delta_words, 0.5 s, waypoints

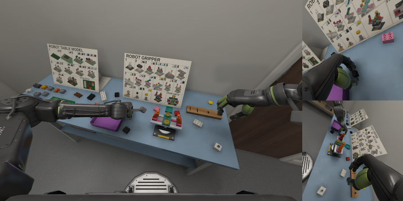R 305 362 242, 1 100 1, -77 0 64, 25, tips 15 27 124, 24 67 125, 7 67 125, -10 40 66, -22 39 59. L -130 559 370, -2 100 1, 6 1 -100, 29, tips 15 -25 124, 24 -69 126, 6 -69 125, -10 -40 66, -21 -39 59. Base. Head 0 49. Camera 1403, 0 75 66, 100 0 0

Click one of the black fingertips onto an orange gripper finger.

R right 1 close 1t500500500i500500500m500500500r500500500l500500500 L right 0 tipaway 0 close 26t500493500i500511500m500509500r500500500l500500500 B500500500 E500500
